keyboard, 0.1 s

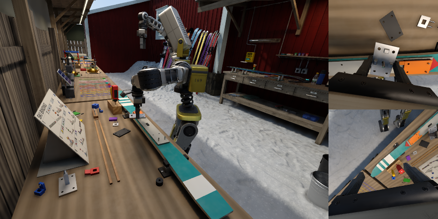R -167 -2 1329, 0 100 0, -4 0 -100, 110. L -142 386 894, 0 100 0, -20 0 98, 57. Base. Camera 515, 2 36 93, 100 -6 0

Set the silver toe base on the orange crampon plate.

L> a2 r2 w15 e8 x10
